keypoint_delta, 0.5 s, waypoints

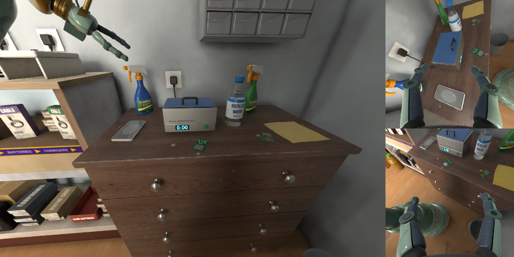R 247 -4 103, -50 64 59, 78 4 62, 83, tips 0 -50 96, 0 49 97. L -164 -21 358, 67 60 44, 24 39 -89, 59, tips 0 36 99, 0 -34 100. Camera 244, 0 47 88, 100 0 0

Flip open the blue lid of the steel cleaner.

R500500500500500500500500500 L603531500450486599413526520t500494498i500510496
